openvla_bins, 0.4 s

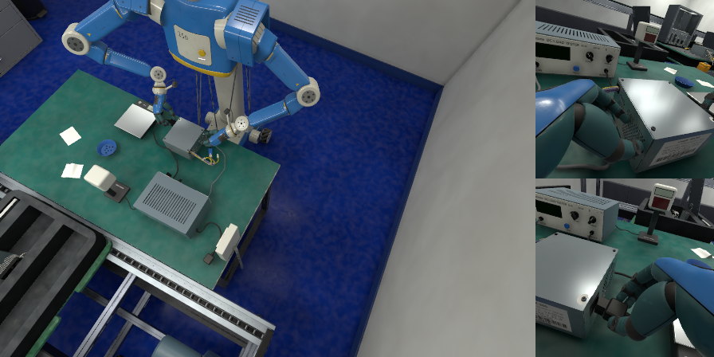R -483 -287 1437, 37 59 72, -54 76 -35, 24, tips 15 27 124, 20 65 125, 4 66 126. L -310 -200 1410, -76 -14 64, 45 -81 36, 19, tips 15 -23 125, 15 -70 126, 6 -43 75. Base. Camera 1297, 5 -39 -92

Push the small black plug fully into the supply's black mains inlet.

130 128 130 128 128 128 25 129 128 128 128 128 128 129 127 127 128 128 128 128 128 128 52 128 128 128 128 128 128 128 128 128 128 128 128
